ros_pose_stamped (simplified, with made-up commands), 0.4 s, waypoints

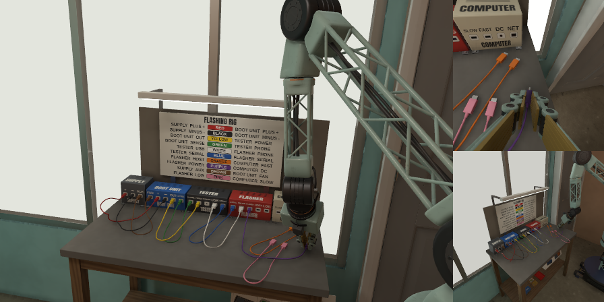R 271 -580 36, -18 -55 -82, -95 32 0, 12. Camera 386 554 694, 16 -94 -28, -98 -18 4
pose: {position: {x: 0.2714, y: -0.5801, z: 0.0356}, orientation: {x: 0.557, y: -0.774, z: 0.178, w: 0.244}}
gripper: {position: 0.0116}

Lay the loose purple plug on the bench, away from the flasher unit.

pose: {position: {x: 0.2710, y: -0.5800, z: 0.0300}, orientation: {x: 0.563, y: -0.770, z: 0.175, w: 0.243}}
gripper: {position: 0.0000}
